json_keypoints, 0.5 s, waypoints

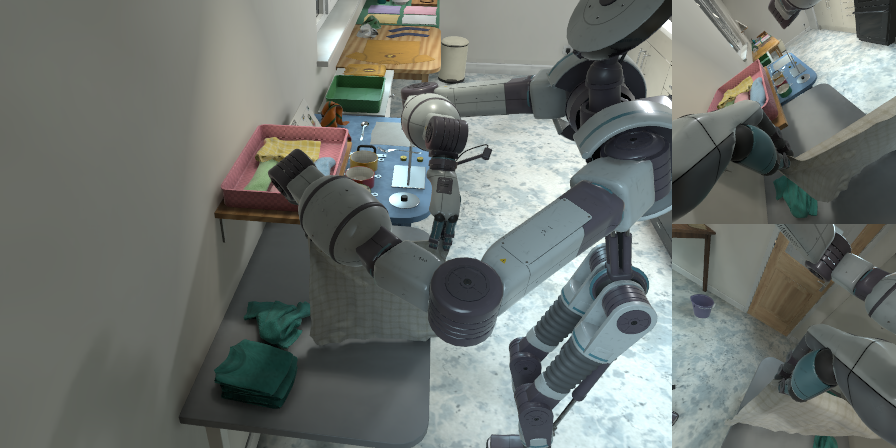R 381 153 1098, 1 0 -100, 6 100 0, 0, tips 18 51 153, 31 63 155, 4 61 155. L 689 157 1099, 0 0 -100, -4 100 0, 0, tips 19 -52 153, 31 -62 155, 4 -62 156. Base. Camera 456 1285 1892, 13 -82 -56, -99 -15 -1
{"right": {"points": [380.1, 153.6, 1218.1, 380.7, 143.4, 1098.1, 381.9, 163.3, 1098.1], "thumb": [17.7, 51.0, 152.9], "index": [30.6, 62.8, 155.0], "middle": [3.8, 61.4, 154.5]}, "left": {"points": [688.7, 156.1, 1218.6, 688.4, 166.6, 1098.6, 689.2, 146.6, 1098.5], "thumb": [18.5, -52.4, 153.3], "index": [30.8, -62.4, 154.9], "middle": [3.8, -62.2, 155.6]}, "base": [0.0, 0.0, 0.000]}

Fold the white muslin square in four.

{"right": {"points": [379.8, 193.9, 1203.5, 380.5, 183.7, 1083.5, 381.7, 203.7, 1083.5], "thumb": [25.3, 82.3, 139.1], "index": [28.3, 40.3, 144.7], "middle": [6.6, 50.0, 148.5]}, "left": {"points": [687.5, 196.8, 1203.2, 687.2, 207.3, 1083.3, 688.0, 187.4, 1083.2], "thumb": [25.4, -85.2, 138.4], "index": [28.1, -40.6, 145.1], "middle": [6.6, -50.3, 149.1]}, "base": [0.2, 0.2, 0.000]}
